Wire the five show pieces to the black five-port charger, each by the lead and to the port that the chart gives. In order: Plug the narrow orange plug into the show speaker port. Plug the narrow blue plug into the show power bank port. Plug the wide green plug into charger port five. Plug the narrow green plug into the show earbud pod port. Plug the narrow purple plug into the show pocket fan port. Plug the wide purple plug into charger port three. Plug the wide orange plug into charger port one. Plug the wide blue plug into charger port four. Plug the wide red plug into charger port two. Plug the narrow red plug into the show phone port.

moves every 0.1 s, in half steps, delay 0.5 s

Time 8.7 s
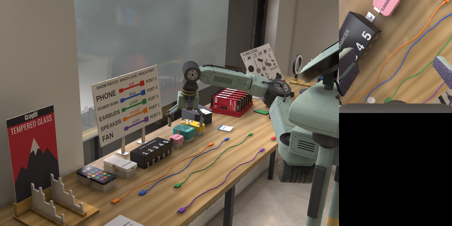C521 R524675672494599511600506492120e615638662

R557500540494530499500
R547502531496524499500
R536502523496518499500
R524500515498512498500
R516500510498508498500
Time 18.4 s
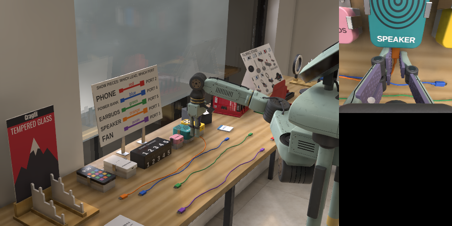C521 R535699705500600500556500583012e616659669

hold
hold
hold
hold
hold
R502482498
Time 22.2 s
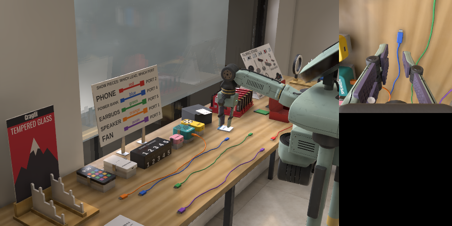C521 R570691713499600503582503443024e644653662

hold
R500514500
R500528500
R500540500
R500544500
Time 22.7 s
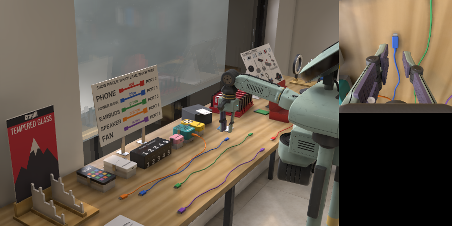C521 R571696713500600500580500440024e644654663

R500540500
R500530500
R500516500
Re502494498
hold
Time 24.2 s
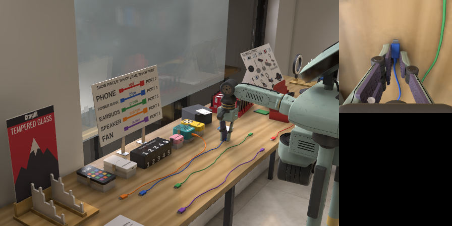C521 R571708713500600500580500440013e646660663

R500482500
R500462498502500500500
R490442489507496503500
R479434479509490505500
R464446463516482510500e512474488
R450464451522476513500e518482487
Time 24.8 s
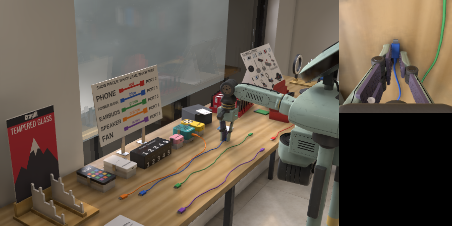C521 R571707713500600500580500440012e646659663

R445474445524474513500e521492489
R443476444526474512500e517492489
R443476442528472512500
R445474442528472510500
R441476440526472508500
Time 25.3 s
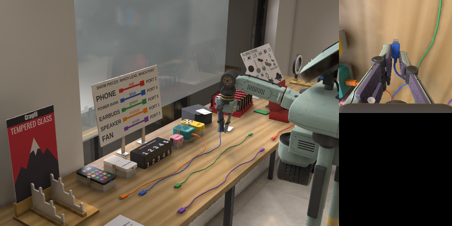C521 R564693706493599512586512451012e648653661

R436480435521470507500e484486502
R431484429519468503500e473482506
R426486424516466502500e461482510
R423490420512466500500e449484514
R423496418508464499500e442488515
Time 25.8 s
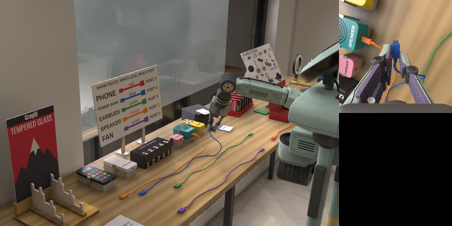C521 R549686690478592533593530479012e650651659

R423498418506462497500e436490516
R423500418504464497500e425512523
R423500416503464495500e411524527
R425504418503464493500
R425504418502464490500
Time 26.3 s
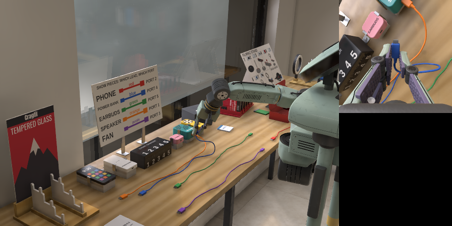C521 R530683670467587536594531512012e638646662

R427506420500466486500
R430508424499466480500e397482487
R435510431497468478500e398482481
R442508434494472475500
R446510437492474473500
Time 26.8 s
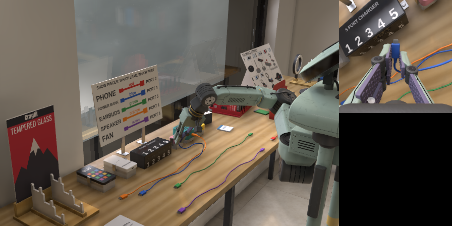C521 R512684651461588528588526540012e620648666

R447512441492474473500
R449512443490474473500
R449512441490474473500e404506454
R449516443490474475500e408510451
R454532460491480481500e425520461
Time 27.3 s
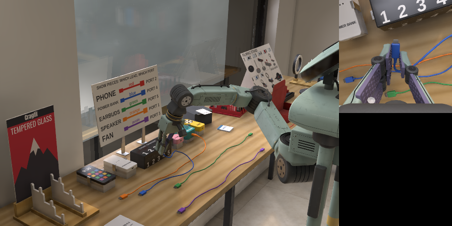C521 R493686630476596514575509565012e587645661

R461548480492486487500e447520471
R473548496e472516486
R484536502e490512498
R495520505500500502500
hold
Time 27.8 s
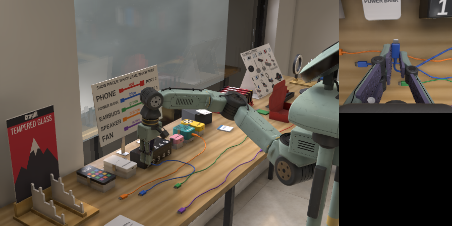C521 R480691616497600502560500580012e562648650

hold
R500498500
hold
hold
R495500505
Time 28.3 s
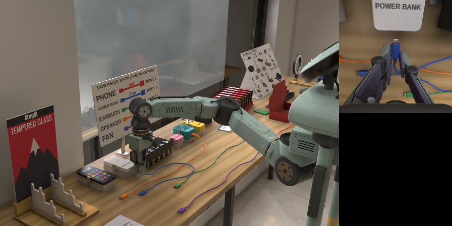C521 R476699616500600500557500582012e559651648

R489498510500498500500
R488498512
R487500510
R487500510
R487500510
R486500512
R486500512
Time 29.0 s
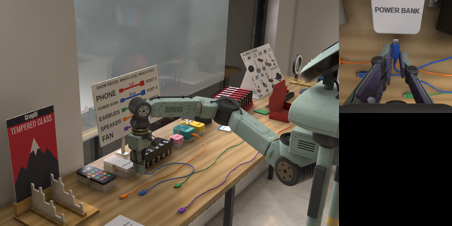C521 R474699617500600500557500583012e558651648

R485500510
hold
hold
R495500505
R496500503
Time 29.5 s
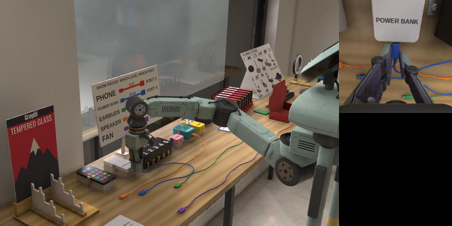C521 R472699619501600500556500583012e556652646

R500500502
R502500500
hold
hold
R502500500500500500512
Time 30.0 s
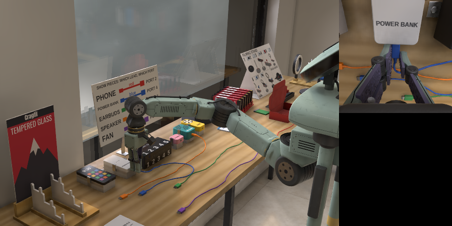C521 R472699619501600500556500583012e556652646

hold
hold
hold
hold
hold
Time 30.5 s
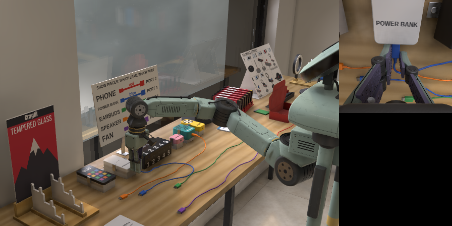C521 R472699619500600500556500583012e557652647

R500482498
R504464497e501478492
R509446495503494504500e512470496
R515442494503486508500e525468504
R521454493504476516500
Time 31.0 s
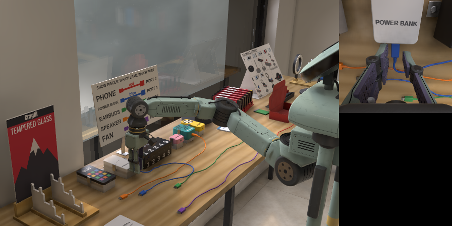C521 R472699619499600500556500583024e557652647

R527472494507470519500
R529482492509468521500
R529482492511468519500
R531484489511466517500
R533486491512464514500
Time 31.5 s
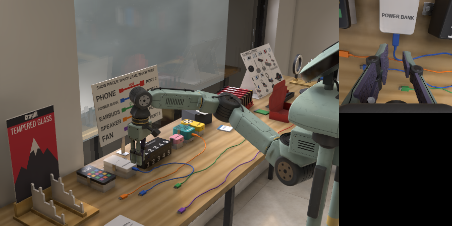C521 R475687617493600502548501588024e561646648

R533490491512464510500e539496518
R533492491511464506500e535496515
R535494489512464502500e528500514
R537498488512462498500e524504513
R537500488512462496500e520504509
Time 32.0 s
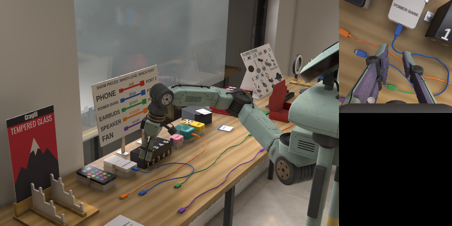C521 R482683615476597507522499597024e572645654

R537502490511462494500e518506510
R537504490509462491500e513506508
R539508488508462489500
R537512488508464487500
R537516488506464483500
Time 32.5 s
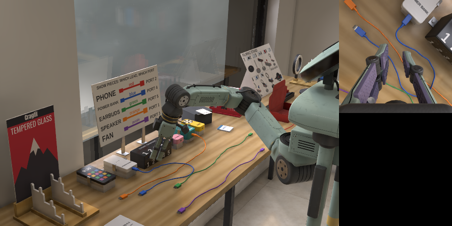C521 R493681612470595508485487598024e582645659

R533520491503466481500
R533522491501466480500
R533524491500466476500
R531526491498468476500e488514500
R529532492497472478500e490516501
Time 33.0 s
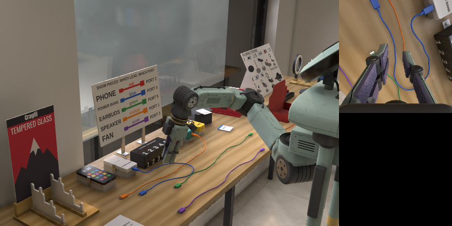C521 R502683609477597506452483586024e584647661

R523534492498476484500
R516536496499486490500
R508534499499494494500
R502520500
hold
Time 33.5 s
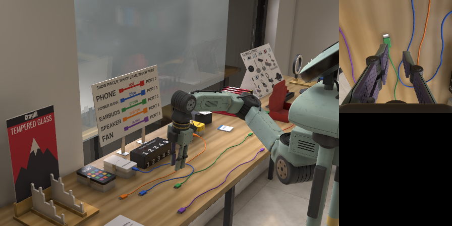C521 R510689607493600502428494570024e582651661

hold
R500500500
R500502500
R500512500500498500500
R498524500500496500500
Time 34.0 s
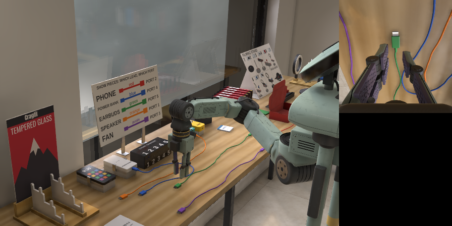C521 R513697606500600501422500563024e581656662

R498538502500494500500
R498544500e503518506
R500540500500496500500
R500528500
R500516500
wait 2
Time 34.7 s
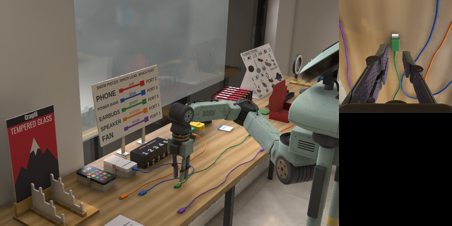C521 R513703607500600501420500560024e581660663

R500500500500500500475
hold
hold
hold
hold
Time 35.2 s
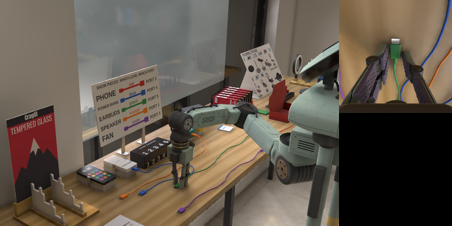C521 R513708607500600501420500559024e581662664

hold
hold
hold
R500484502
R500464502500502502500
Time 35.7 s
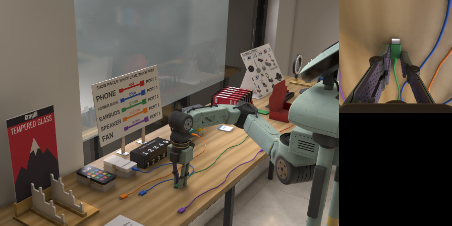C521 R513708607500600501420500559016e581662664

R501444506501506504500
R500436512503510508500e518462497
R500444524504518516500
R501460532507524521500
R499470536506528523500
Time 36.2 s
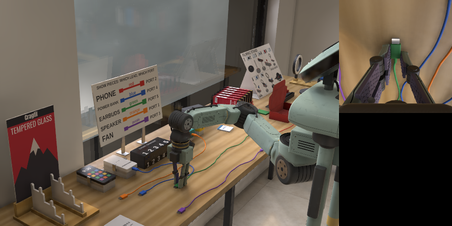C521 R513706607500600501420500559016e581660664

R499472536506530523500
R500474538504530524500
R500476538504530524500
R500478542501532522500
R500480542499532520500e547494505
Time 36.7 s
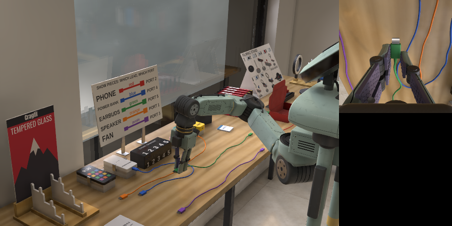C521 R513692612488599506430487571016e590653665

R501484544496532517500
R503490546494534513500
R501494548494536511500
R501498548493536509500
R503500546491536505500
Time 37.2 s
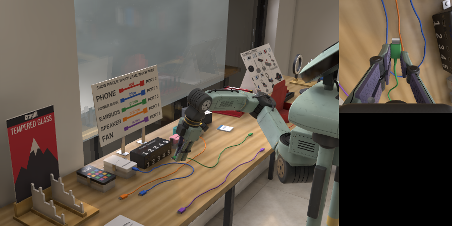C521 R513686622471595513454474585016e599652667

R503500548490536503500e520498501
R503502548490536501500e514496500
R503504546488534500500e510498501
R503506544485534496500e504502501
R503508544483534492500e496502501
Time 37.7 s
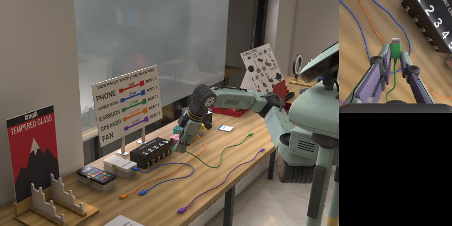C521 R513683635465592519490476597016e610653668

R502510540482532489500e490500499
R504510538482530487500
R503512536483530484500
R503512536483528482500
R503514534485528480500
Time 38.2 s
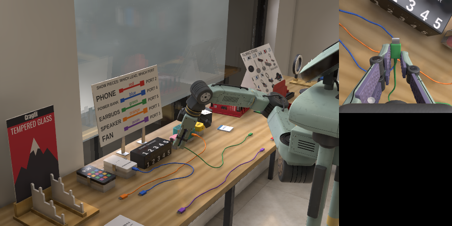C521 R514684646471594519518486597016e612653668

R501516534485528482500
R494534529490522485500
R490550526493514491500e476514502
R487550518497506494500
R490534512
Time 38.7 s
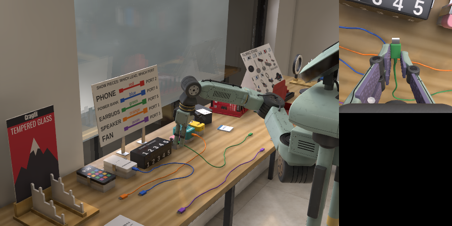C521 R515688657489599507546498589016e606653668

R495518505
hold
hold
hold
R492498503
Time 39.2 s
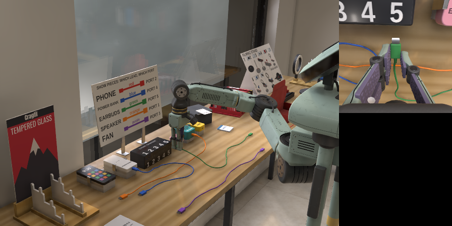C521 R513697664500600500558500582016e600657668

R487498508500498500500
R485500510
R487500510
R487500510
R487500510
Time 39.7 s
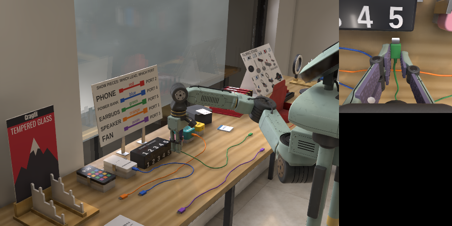C521 R512699665500600501558499582016e600657668

R485500510
R483500511
R485500510
hold
hold
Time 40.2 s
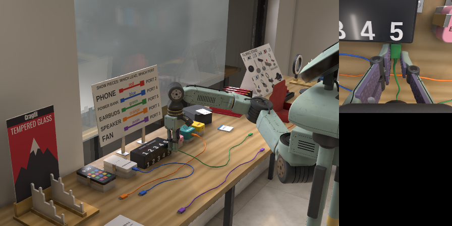C521 R509699667501600500557499582016e596658667

R495500505
R498500502
R500500500
R502500498
hold
hold
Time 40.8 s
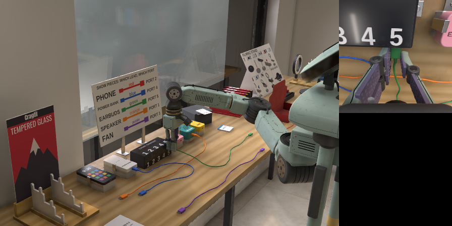C521 R508699668502600500557499582016e595658667

R502498500498500500510
R502498500498500500509
R502500500500500500500
hold
R500500500
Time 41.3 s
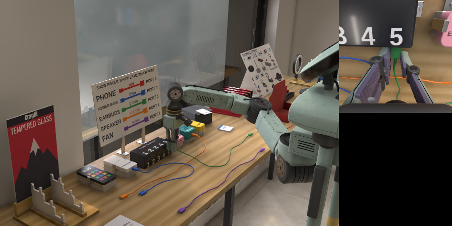C521 R508699668500600501557499582016e596658667

hold
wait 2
R502484500
R504466499e501474494
R512448502505504503500
R524444511509510507500
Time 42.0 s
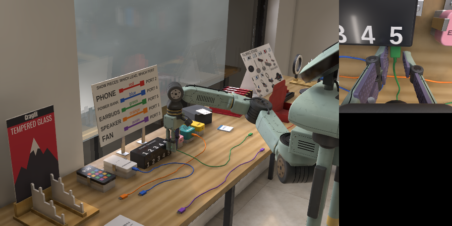C521 R508699667500600500557500582025e596658667

R538456523514518512500
R545476532519522517500
R550486535521524519500
R550486535519526521500e587492497
R552486537520526523500e592496494
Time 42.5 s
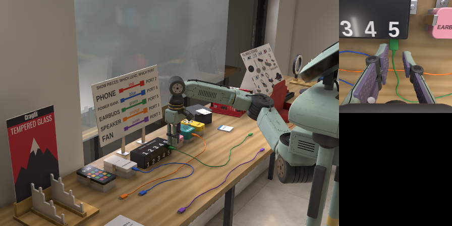C521 R510691668498600503559499581025e597654667

R554486538518526524500e590500491
R556486538515526522500
R561488541513528520500
R565490545511530519500
R570492548507532517500e578514480
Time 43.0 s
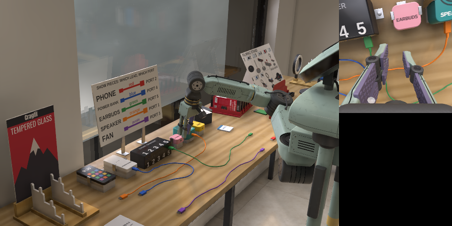C521 R524684677482596524577498564025e621650667

R572494548504532516500e569512477
R574496550500534512500e564514478
R576498551498534510500e555512478
R578500551497536509500e549506476
R578502549495536507500e543510479
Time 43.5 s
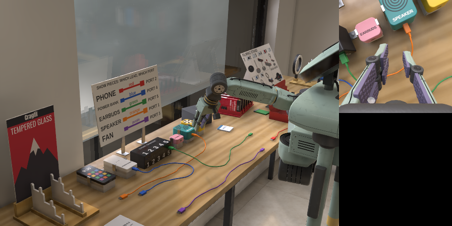C521 R540681689474588540590508542025e643653663

R578502551493536507500e537508480
R578504551491534507500e532512483
R576508547487534506500e524508486
R572512546482532505500e519506489
R567514543478530503500
